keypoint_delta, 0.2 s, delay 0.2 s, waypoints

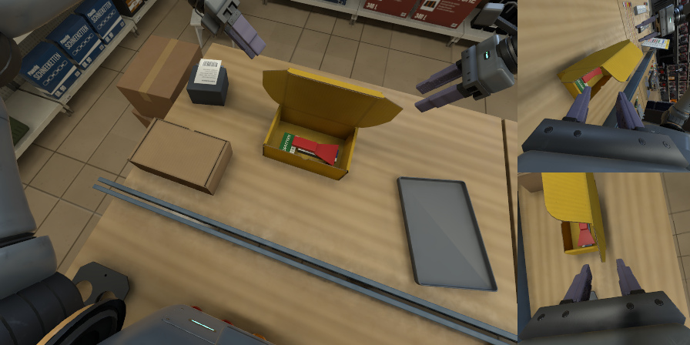R 375 363 326, -43 89 14, 33 2 94, 46. L -9 325 427, 72 60 -35, 25 -70 -67, 46. Base. Camera 1466, 0 93 36, 100 0 0

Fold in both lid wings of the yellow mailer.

R500500498499500502501500501 L526504512423581497473523535 B500500500
